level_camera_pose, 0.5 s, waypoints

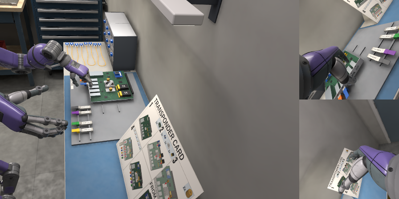R -195 401 453, 72 27 64, 57 30 -76, 96, tips 15 -12 123, 21 106 124, 4 106 125, -13 107 122. L -255 719 994, 15 98 17, -98 12 15, 36, tips 15 -13 124, 15 -85 125, 6 -44 74, -10 -40 66. Base. Camera 815, 7 61 79, 99 -11 0
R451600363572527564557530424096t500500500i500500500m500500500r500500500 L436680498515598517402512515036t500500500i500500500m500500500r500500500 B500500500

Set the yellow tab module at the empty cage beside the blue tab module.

L443680468530591528423507563016t500490500i500514500
